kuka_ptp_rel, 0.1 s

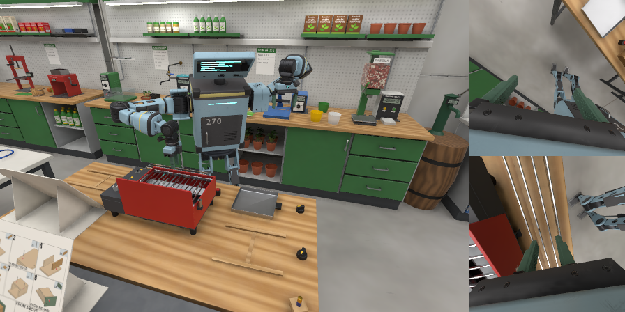R joints 114 71 -108 132 -93 81 0, 338 -307 985, 0 1 -100, -87 50 1, 34. L joints 8 122 39 122 -47 95 -133, 298 314 1258, 0 0 -100, 0 -100 0, 110. Torso joints 487. Base. Camera 1495 -263 1615, -86 21 -46, 24 97 0

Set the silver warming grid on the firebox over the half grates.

R: PTP_REL {A1 -0.21, A2 -0.08, A3 -0.08, A4 -0.06, A5 -0.22, A6 -0.17, A7 0.05}
